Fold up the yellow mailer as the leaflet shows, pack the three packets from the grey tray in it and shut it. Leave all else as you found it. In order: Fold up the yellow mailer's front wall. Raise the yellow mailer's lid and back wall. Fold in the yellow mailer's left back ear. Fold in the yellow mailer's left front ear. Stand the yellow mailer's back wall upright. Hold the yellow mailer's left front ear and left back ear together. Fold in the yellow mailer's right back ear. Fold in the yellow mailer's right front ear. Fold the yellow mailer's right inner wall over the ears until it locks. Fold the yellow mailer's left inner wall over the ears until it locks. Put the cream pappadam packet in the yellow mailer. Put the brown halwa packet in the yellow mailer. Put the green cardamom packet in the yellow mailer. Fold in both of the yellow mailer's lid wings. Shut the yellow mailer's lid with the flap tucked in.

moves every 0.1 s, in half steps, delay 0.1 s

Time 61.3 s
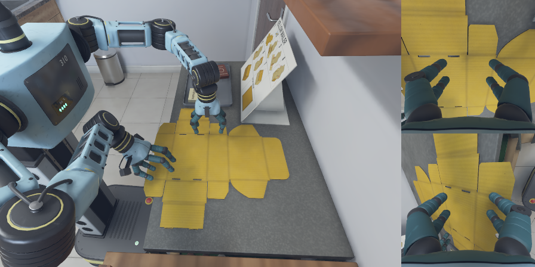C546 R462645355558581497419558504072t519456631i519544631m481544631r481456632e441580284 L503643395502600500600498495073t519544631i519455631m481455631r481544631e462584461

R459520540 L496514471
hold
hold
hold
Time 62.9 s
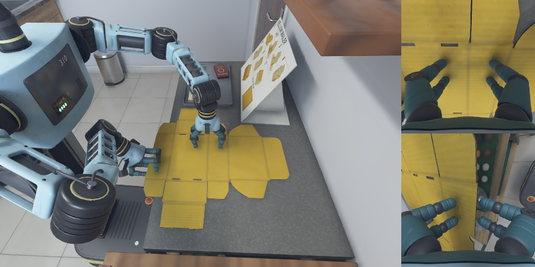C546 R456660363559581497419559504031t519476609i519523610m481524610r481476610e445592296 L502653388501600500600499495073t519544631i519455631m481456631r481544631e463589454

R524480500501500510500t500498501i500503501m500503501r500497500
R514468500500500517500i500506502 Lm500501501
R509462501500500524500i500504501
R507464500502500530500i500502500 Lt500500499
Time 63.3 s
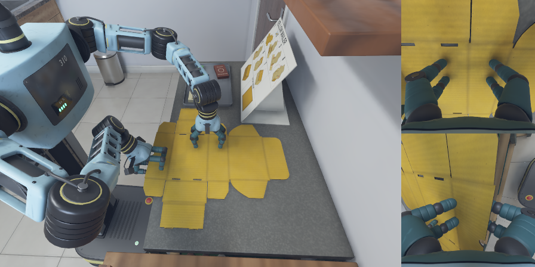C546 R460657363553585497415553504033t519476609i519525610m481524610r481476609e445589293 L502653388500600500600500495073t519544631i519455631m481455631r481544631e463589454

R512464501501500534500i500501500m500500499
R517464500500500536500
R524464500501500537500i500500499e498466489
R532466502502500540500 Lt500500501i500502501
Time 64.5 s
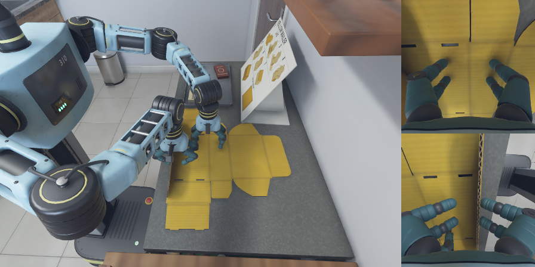C546 R478647362500600500400500504033t519476609i519525609m481525609r481475609e446580293 L502653388500600500600500496072t519545631i519457631m481457631r481544631e463589453

R524510500 Lt500499500i500499500
R516508501
R510506499
Lm500499500
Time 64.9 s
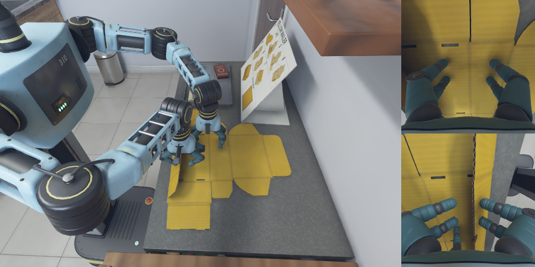C546 R482649362500600500400500504032t519476609i519524608m481525609r481475609e447581295 L502653388500600500600500496072t519545631i519457631m481456631r481544631e463589453

Ri500500501m500498498 Lt499498500
R500500500
Rm500498499 Li500498500
R497500501t500505500i500495500r500505500
R487494501m500499500 Lm500499500
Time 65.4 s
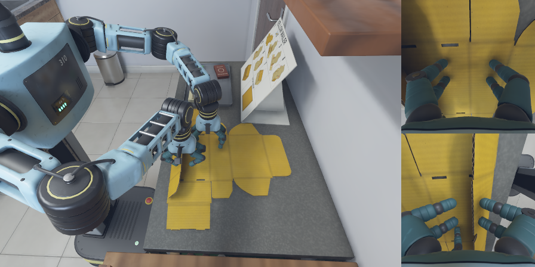C546 R483649362500600500400500505032t519476609i519524609m481525609r481475609e447581295 L502653388500600500600500496071t518544631i519457631m481456631r481544631e463589453

R474488502t500505500i500501500r500505500 Lt500499500
R458484501t500505500i500502500m500500501r500505500 Lm500499500
R446488502t500505500r500505500
R436500502t500505500r500505500
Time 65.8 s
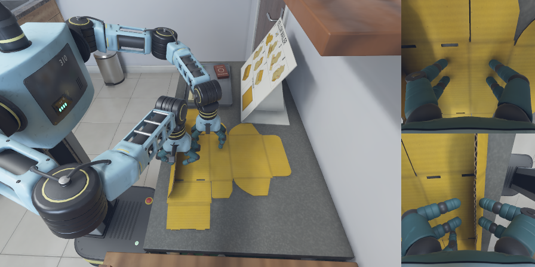C546 R478647362501600500400501505025t519483609i519524609m481525609r481482609e447580294 L502653388500600500600500496071t518544631i519456631m481456631r481544631e463589453

R433512503t500505500r500505500 Li500498500
R450514503t500505500r500505500
R473508501t500505500r500505500
Rt500505500r500505500 Lt501499500
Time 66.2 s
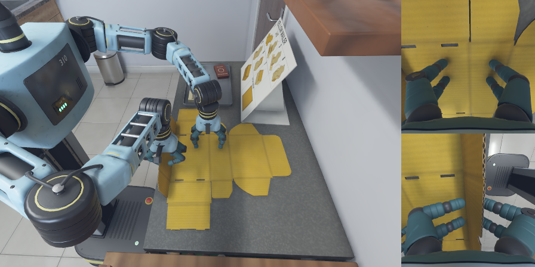C546 R468648362501600500400501505019t519489609i519524609m481525610r481487609e445581291 L502653388500600500600500496071t518544631i519456631m481456631r481544631e463589453

Rt500505500r500505500
Rt500505500r500505500
Rr500505500
Rt500502498i500495498m500495498r500504498
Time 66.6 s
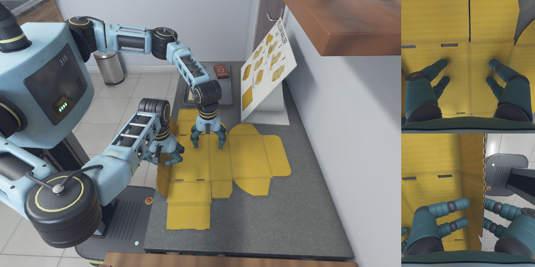C546 R468648362500600500400500505013t519495609i519524609m481525610r481493609e445581290 L502653388500600500600500495071t519544631i519456631m481456631r481544631e463589453

Rt500505495i500488494m500488494r500508493 Lt500499501i500498501
Rt500508493i500483490m500483489r500512489
Rt500507494i500486491m500485490 Li500497501
Rt500507496i500489494m500488493r500508495
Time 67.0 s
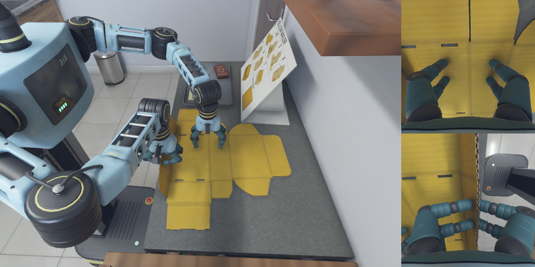C546 R468648362500600500400500505000t519499606i519515605m481516606r481501603e445581290 L502653388500600500600500495071t519544631i519456631m481455631r481544631e463589453

Ri500490494m500489493r500507496 Li500497500m500501500
L498506503
Rt500507495 L503484507493492500500
L510452514483482500500
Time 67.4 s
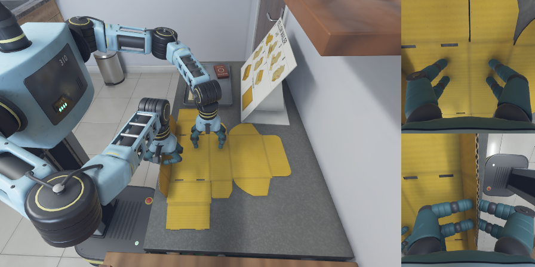C546 R468648362501600500400501504000t519499606i519515606m481516607r481501604e445581291 L502653388500600500600500495071t519544631i519456631m481456631r481544631e463588453

L524416526469466503500t500501500i500499500
R494500501500504500500 L535398538458450508500i500501500
R496498499502506501500 L545410552448432516500i500502500
R497494498506508502500 L553430565442418521500
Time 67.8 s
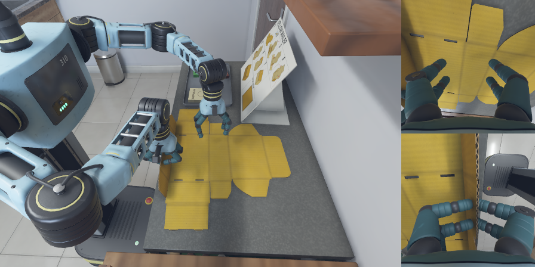C546 R468648363501600500400501505000t519500606i519515606m481516607r481501604e445581290 L507639393499598481598504518073t519544632i519454631m481456631r481544631e461586462

R499488494512506501500 L556450571438410531500
R498480492517506500500 L558460575437410540500
R498476489522504500500i500491494r500507494 L558466575438414550500
R499476487523504501500 L556470571435418557500
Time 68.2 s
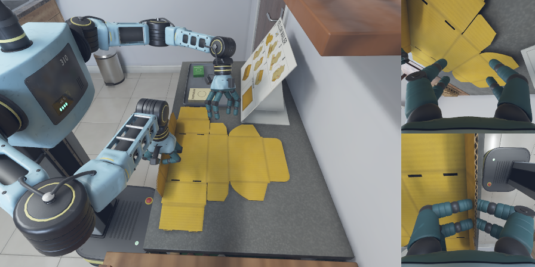C546 R468645362501600507400500509000t519500606i519514606m481515607r481501605e443581287 L517630404500584446573536558072t519544632i519456631m481456631r481544631e455588476

R499480487522502500500 L549494560435426565500
R498484489517500500500 L540524544436434570500
R498490492512500501500 L527552521445450564500
Rm500490493r500508493 L513564499458464551500
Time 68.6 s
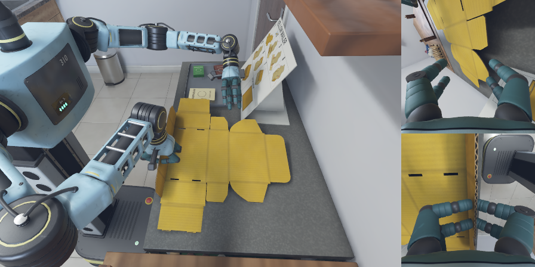C546 R468642360501598519400500509000t519500606i519514606m481515607r481501605e438581280 L526630413501558419521579557072t519544632i519456631m481456631r481544631e451593478

L503554478474480531500
L498534460488490514500
L498518438
L499514420
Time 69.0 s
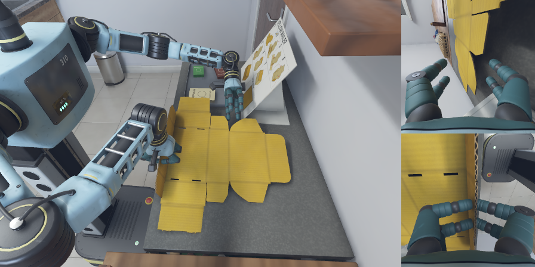C546 R468642360501598520400499510000t519500606i519514606m481515607r481501605e437581279 L528638409502545411499589545072t519544632i519456631m481456631r481544631e452600473

L500512418
L499510430
L499506451
R497500501 L498504470
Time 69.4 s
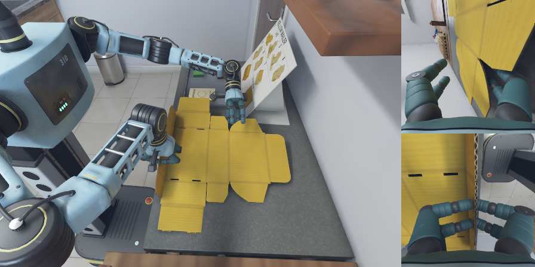C546 R468642360501598520400499510000t519500606i519514606m481515607r481502605e437581279 L528640396502545411499589545072t519544632i519456631m481456631r481544631e454602467

R498502503498500499500i500491495r500508491
R497508505493500500500 L496500495499500497500
R497514508486500500500 L482496502501516469500
R498518511480500501500 L462494506505534436500
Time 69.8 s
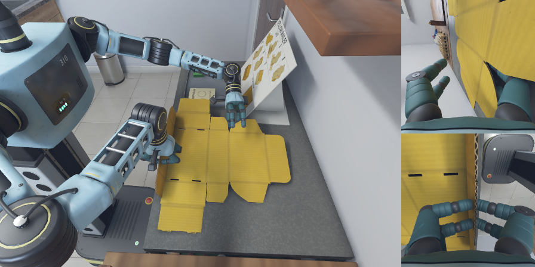C546 R468643360501598517400499510000t519500606i519514606m481515607r481502605e438581280 L528641393502545411500589545072t519544632i519456631m481456631r481544631e454603465

R498522513480500501500e532494546 L461492508505536431500
R498522513478500500500 L472492505504524455500r500500501
R497520508483500500500 L486494503502510479500
R499514504486500500500
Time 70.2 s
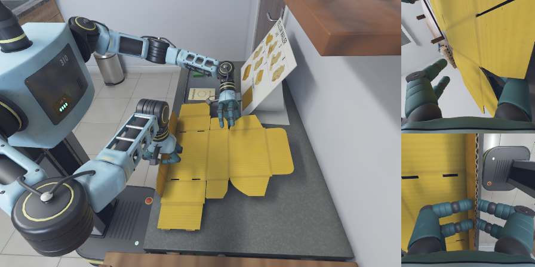C546 R468646362501600505400500510000t519501606i519514606m481515607r481501604e443580287 L522640394502547412538581544072t519544632i519456631m481456631r481545631e451604471

R499508502
R498506499
Lr500499500
hold
hold
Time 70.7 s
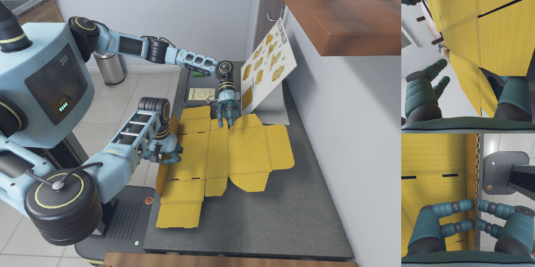C546 R468648363501600500400501510000t519501606i519515606m481515607r481501604e445580291 L522640394502547412540581544072t519544632i519456631m481456631r481545631e450604472

Lr500498500
hold
L498498496
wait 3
R497502498t500504497i500494497m500494496r500505496
R495502497t500501499i500499499m500499499r500501499 Lr500499500
R492502497500498500500t500498500i500502500m500502500r500498500
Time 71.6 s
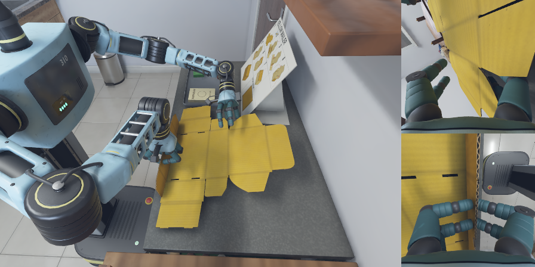C546 R468648363501600500400501510000t519501606i519515606m481515607r481501604e445580291 L522640394502547412540581544072t519544632i519456631m481456631r481544631e450604472

R491500496t500496500i500503500m500504500r500496500
R489498495502496501500t500489501i500507501m500507501r500488502
R486496495t500475503i500522513m500522513r500479505
R483496496500496500500t500472513i500531524m500526523r500465518
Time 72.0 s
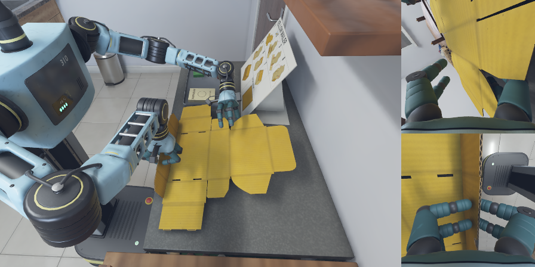C546 R467648362500600500400500509007t519496606i519519607m481519607r481497604e445580290 L522640394502547412540581544072t519544632i519456631m481456631r481544631e450604472

R483496496t500471522i500529521m500528521r500467525
R486496495500496500500t500480519i500514511m500515511
R486492495i500501503m500503504 Lr500500499
R486478495t500495503i500495501m500496501r500495503
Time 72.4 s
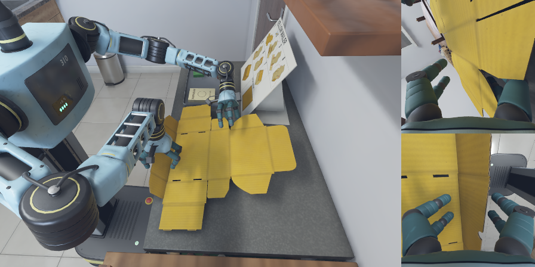C546 R464647362500600500400500507072t519461628i519549630m481548630r481461628e444580289 L522640394502547412540581544072t519544632i519456631m481456631r481544631e450604472

R488460497500498500500t500498501
R491438499 Lr500501500
R497424501
R517428504i500499500m500499500
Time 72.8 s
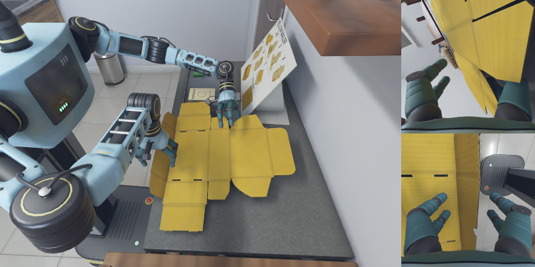C546 R462641361500600500400500505073t519456631i519545631m481545631r481457631e443577287 L522640394502547412540581544072t519544632i519456631m481456631r481544630e450604472

R539444510 Lr500500501
R569468515
R590488520
R588512520
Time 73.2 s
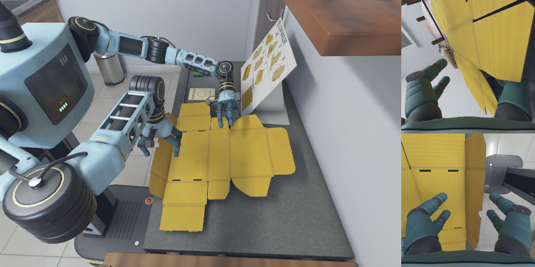C546 R469631363500600500400500505072t519456631i519545631m481545631r481457631e445573290 L522640394502547412540581544072t519544632i519456631m481456631r481545631e450604472

R570534518
R543558512 Lr500499500
R524578504
R510580499
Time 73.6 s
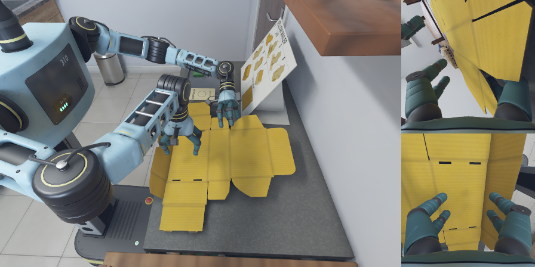C546 R482635366499600500400499505072t519456631i519544631m481544631r481457631e449575297 L522640394502547412540581544072t519544632i519456631m481456631r481544631e450604472

R501574498
R497560498
R497550498
R497540498
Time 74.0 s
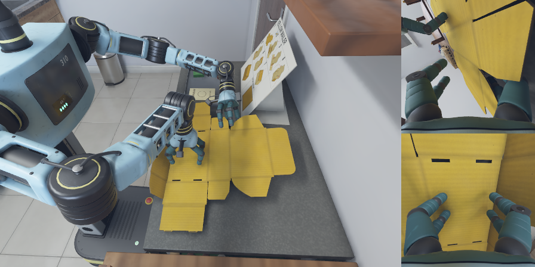C546 R484648366500600500400500505072t519456631i519544631m481544631r481456631e449581299 L522640394502547412540581544072t519544632i519456631m481456631r481544631e450604472

R497532498r500501501
R497524498 Lt500498500i500504500m500504500r500496500
Lt500494500i500509500m500510500r500490500
Lt500489499i500515499m500515499r500484499
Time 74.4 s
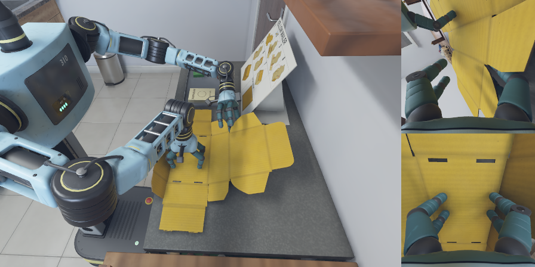C546 R484653366501600500400501505072t519456631i519544631m481544631r481455631e449584299 L522640394502546411539581544073t519545631i519456631m481457631r481544631e450604472

Lr500487499
Rr500502500 Lt500495500i500505499m500505497r500494499
Rm500500501r500503501 Lt500499500i500497499m500498497r500502499
Lt500501500i500494499m500494498r500505499
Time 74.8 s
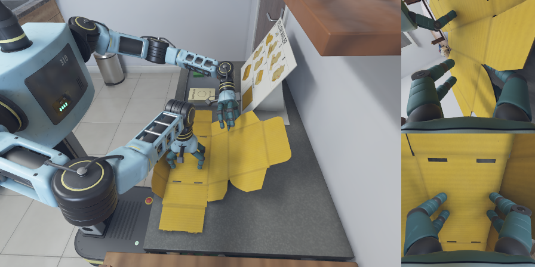C546 R484653366501600500400501506072t519456631i519544631m481544631r481455631e449584299 L522640394503547412539581544053t519538631i519469631m481470630r481533630e450604472

Ri500499501 Lt500502500i500493500m500493500r500506500
L494494498501506496500t500502500i500494500m500493500r500505500
Rr500504500 L482488498502518482500i500495500
L466480497506532466500i500496500m500496500r500502500
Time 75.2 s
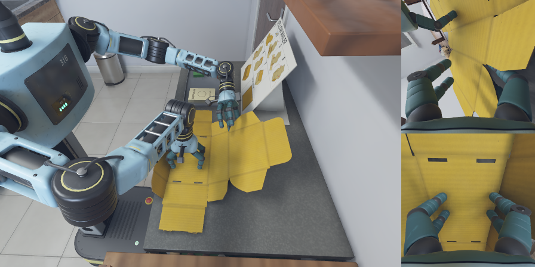C546 R484653366500600500400500505072t519456631i519544631m481544631r481455631e449584299 L522640394502547411540581543064t519542631i519463630m481463628r481540630e450604472

L445478499510542446500
L430482504510548435500t500499500i500498500m500498500
L421494510508550431500t500499500
Rr500504500 L422506512510550432500
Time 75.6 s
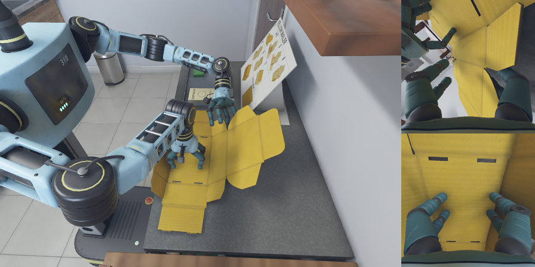C546 R484653366500600500400500505073t519456631i519545631m481544631r481456631e449584299 L514637395497550414569563534069t519545631i519459630m481460628r481545629e447604477

Ri500498500 L428522514509552433500i500499500m500499500
L436530517510552435500
L446536516508550438500
Rr500503501 L458532513509542448500
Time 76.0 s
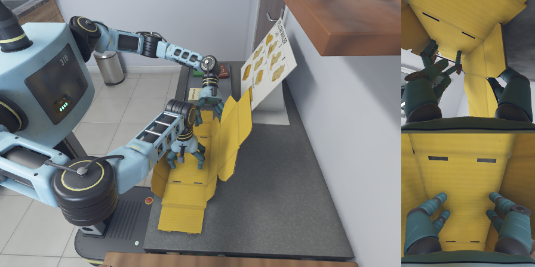C546 R484653366500600500400500505073t519456631i519544631m481544631r481456631e449584299 L502640398495556417596526512071t519545631i519458630m481459628r481546629e441604485

Rt499501501 L474524507505528467500t500499500
Rm500501500 L486512503i500499500
hold
Rr500502500
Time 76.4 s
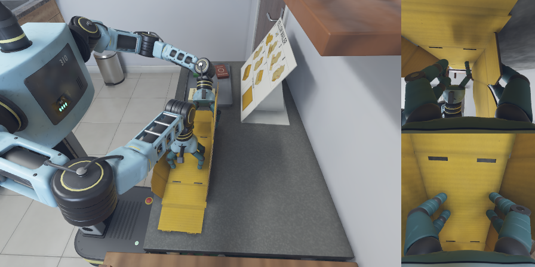C546 R484653366500600500400500505072t518455631i519544631m481543631r481457631e449584299 L498644400494559420600502494071t519545631i519458630m481459628r481547630e438604487

hold
L502502501505502511500
Rr500501500 L517500511512504539500
Rt500502500 L534496525516506566500
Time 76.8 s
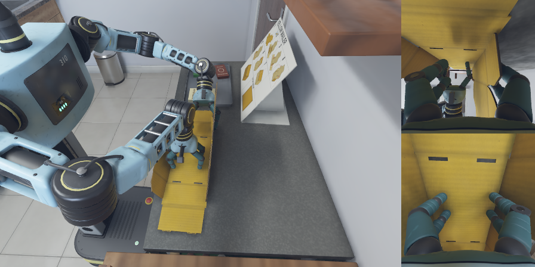C546 R484653366501600500400501505072t518455632i519544631m481544631r481457631e449584299 L498644400492560420600503493071t519545631i519458630m481459628r481547630e438604487

Rt500501499 L544494542515506578500
Rt501503500i500494500m500495500r500505500 L542492552510504574500i500499501m500498501r500497501
Rt501506500i500489500m500489500r500509500 L527490552507500558500m500497503r500497502
Rt500504500i500491500m500492500r500506500 L509486540505500542500i500499501
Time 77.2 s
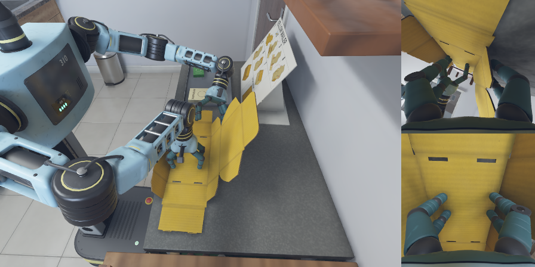C546 R484653366500600500400500505072t518456631i519545631m481544631r481458631e449584299 L504643407465557426589544492071t519544631i519457630m481458628r481546630e451602473

Rt500502500i500495500m500495500r500504500 L488480518505500525500
Ri500498500m500499500r500501500 L473474497503500514500
Rt500499500i500499500r500500501 L464470478502500511500r500496500
Ri500500501m500501500r500499500 L469472464501500510500
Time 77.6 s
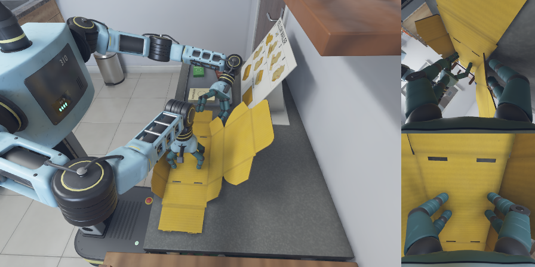C546 R484653366500600500400500505067t519458631i519541631m481541631r481460631e449584299 L504640411455551427579561493072t519544631i519456631m481456631r481546631e454600468

Ri500501500 L480480451r500495500
Rt500498500r500499500 L494492441
Rm500502500r500498500 L505502438r500496500
L514508444
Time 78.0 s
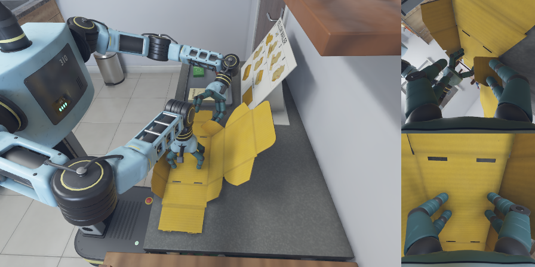C546 R484653366500600500400500505067t519458631i519541631m481541631r481459631e449584299 L500636404452549427576564494072t519544631i519456631m481456631r481544631e454601469

Ri500502500 L517512453
L515512471
L506506499
L495496528r500501500
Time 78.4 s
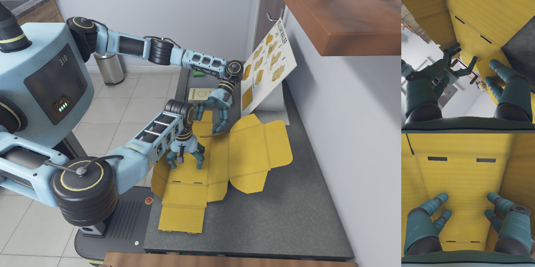C546 R484653366500600500400500505067t519458631i519541630m481540630r481459631e449584299 L502638396452549427576564493072t519544631i519456631m481456631r481541631e457601461

L488490550r500502500
L480490566500500493500r500503500
L465498585499500473500r500503500
L449506598496500449500
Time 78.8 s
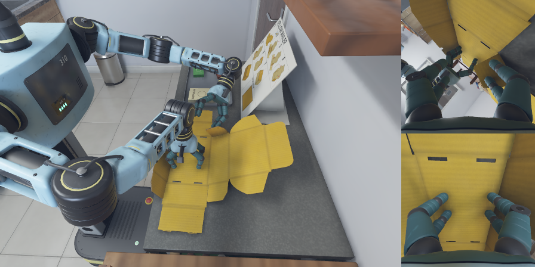C546 R484653366500600500400500505067t519458631i519541630m481541630r481459631e449584299 L501637403453550427577563494072t519544631i519456631m481456631r481542631e455601467

L435516601494500423500
Ri500502501m500503501 L435520586494502419500r500501500
L454514554497504443500
hold
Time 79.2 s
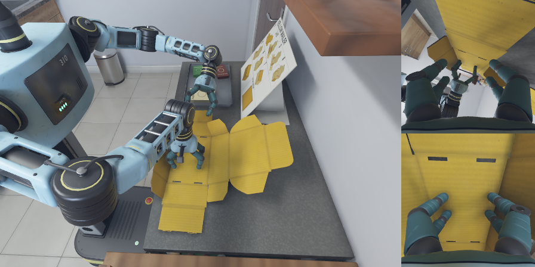C546 R484653366500600500400500505067t519458631i519541631m481541630r481459631e449584299 L492640420476562425596529493072t519544631i519456631m481456631r481543631e436599492

L495502504497502493500
hold
hold
hold
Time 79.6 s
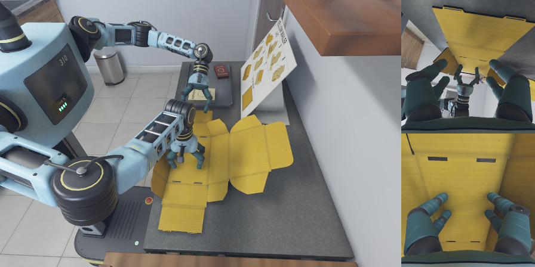C546 R484653366500600500400500505068t519457631i519541631m481541631r481459631e449584299 L490641423482563424598517491072t519544631i519456631m481456631r481544631e430597496

L451510501499498466500
L406520497497498433500
L393516469497498411500
L421504442496500413500
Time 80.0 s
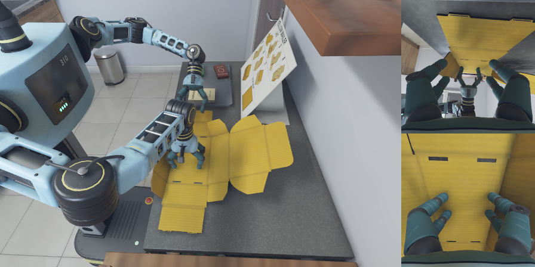C546 R484653366500600500400500505068t519458631i519542631m481541631r481459631e449584299 L484643423494564424600500492072t519544631i519456631m481456631r481544631e421592503

L474490434494502433500
Rm500503500 L517482446496502456500
L544480453497500476500
L552480448e541550479
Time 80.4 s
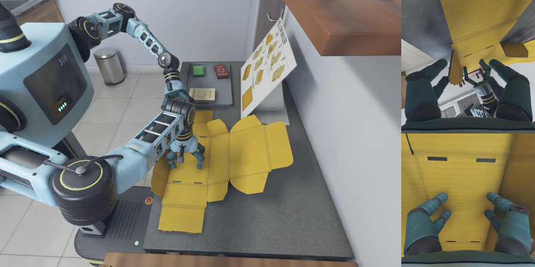C546 R484653366500600500400500505068t519457631i519541631m481540631r481458631e449584300 L476642414521559422590458492072t519544631i519456631m481456631r481544631e413584507

L536484440499500494500e544544477
L516490434499500494500m500502500e539538478
L496494437499498490500m500504500
L486496442498498484500m500509501
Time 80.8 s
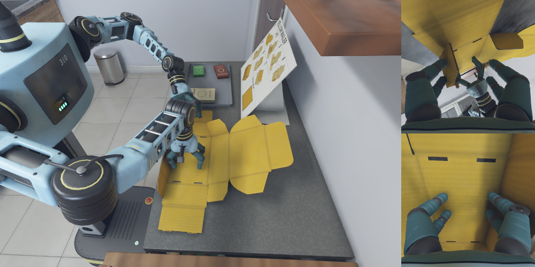C546 R484653366500600500400500505068t519457631i519541631m481541631r481458631e449584299 L483640405524557422588453492072t519544631i519456631m481449630r481544631e420591503

L480496451497498476500m500513501
L476494457495498472500m500514501
L473494465494498469500i500503500m500515501
L476494474493498474500m500514502
